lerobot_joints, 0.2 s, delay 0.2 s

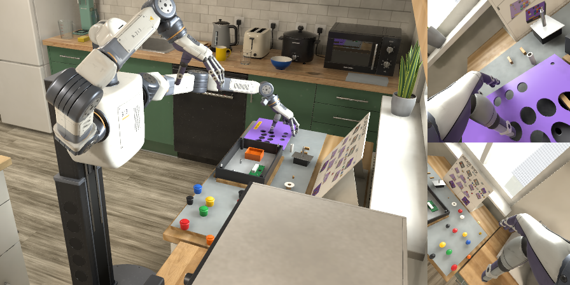R joints 143 40 -86 100 110 -94 51, 420 -120 519, 0 0 -100, 97 26 0, 96, tips 15 -12 123, 21 106 124, 4 106 125, -13 107 122, -28 104 102. L joints 58 72 -60 56 97 -49 -25, 581 642 55, 0 0 -100, -100 2 0, 96, tips 15 10 124, 24 -102 126, 7 -104 125, -10 -40 66, -21 -39 59. Torso joints 702. Camera 795 -1181 897, -26 85 -45, 95 30 2
{"right_j1.pos": 142.8, "right_j2.pos": 39.9, "right_j3.pos": -86.1, "right_j4.pos": 100.1, "right_j5.pos": 109.7, "right_j6.pos": -94.2, "right_j7.pos": 50.9, "right_grip.pos": 100, "right_thumb_x.pos": 15.0, "right_thumb_y.pos": -12.0, "right_thumb_z.pos": 123.1, "right_index_x.pos": 21.1, "right_index_y.pos": 105.6, "right_index_z.pos": 124.2, "right_middle_x.pos": 4.0, "right_middle_y.pos": 106.3, "right_middle_z.pos": 125.3, "right_ring_x.pos": -12.5, "right_ring_y.pos": 106.7, "right_ring_z.pos": 121.6, "right_little_x.pos": -28.1, "right_little_y.pos": 104.4, "right_little_z.pos": 102.2, "left_j1.pos": 57.9, "left_j2.pos": 71.8, "left_j3.pos": -60.0, "left_j4.pos": 56.2, "left_j5.pos": 97.2, "left_j6.pos": -49.2, "left_j7.pos": -25.0, "left_grip.pos": 100, "left_thumb_x.pos": 15.2, "left_thumb_y.pos": 9.5, "left_thumb_z.pos": 123.9, "left_index_x.pos": 23.8, "left_index_y.pos": -101.6, "left_index_z.pos": 125.7, "left_middle_x.pos": 6.8, "left_middle_y.pos": -104.0, "left_middle_z.pos": 125.5, "left_ring_x.pos": -9.8, "left_ring_y.pos": -40.3, "left_ring_z.pos": 66.0, "left_little_x.pos": -21.0, "left_little_y.pos": -39.4, "left_little_z.pos": 59.4, "t1.pos": 701.5}

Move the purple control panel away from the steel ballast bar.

{"right_j1.pos": 142.8, "right_j2.pos": 39.9, "right_j3.pos": -86.1, "right_j4.pos": 100.1, "right_j5.pos": 109.7, "right_j6.pos": -94.2, "right_j7.pos": 50.9, "right_grip.pos": 100, "right_thumb_x.pos": 14.9, "right_thumb_y.pos": -12.0, "right_thumb_z.pos": 123.1, "right_index_x.pos": 21.1, "right_index_y.pos": 105.6, "right_index_z.pos": 124.3, "right_middle_x.pos": 3.9, "right_middle_y.pos": 106.3, "right_middle_z.pos": 125.3, "right_ring_x.pos": -12.6, "right_ring_y.pos": 106.7, "right_ring_z.pos": 121.6, "right_little_x.pos": -28.1, "right_little_y.pos": 104.3, "right_little_z.pos": 102.2, "left_j1.pos": 56.8, "left_j2.pos": 71.2, "left_j3.pos": -59.9, "left_j4.pos": 55.6, "left_j5.pos": 97.6, "left_j6.pos": -48.2, "left_j7.pos": -25.6, "left_grip.pos": 100, "left_thumb_x.pos": 15.4, "left_thumb_y.pos": 9.0, "left_thumb_z.pos": 124.0, "left_index_x.pos": 23.8, "left_index_y.pos": -103.2, "left_index_z.pos": 125.7, "left_middle_x.pos": 6.7, "left_middle_y.pos": -103.4, "left_middle_z.pos": 125.1, "left_ring_x.pos": -9.8, "left_ring_y.pos": -40.3, "left_ring_z.pos": 66.0, "left_little_x.pos": -21.2, "left_little_y.pos": -39.6, "left_little_z.pos": 59.3, "t1.pos": 701.5}
